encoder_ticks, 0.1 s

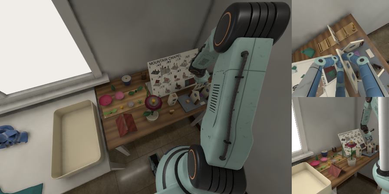R joints 28 34 110 -74 30 -84, 407 -375 154, 3 -61 -79, -54 66 -53, 0, tips 0 -6 145, 11 6 146, -5 3 145. Torso joints 286. Base. Camera 38 189 763, 52 -17 -84, -31 -95 0
2365,2433,3298,1208,2386,1090,0,0,-6,145,11,6,146,-5,3,145,286,0,0,2048

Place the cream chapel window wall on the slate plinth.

2365,2440,3297,1197,2384,1103,20,0,14,132,-15,-10,125,20,-12,123,286,0,0,2048
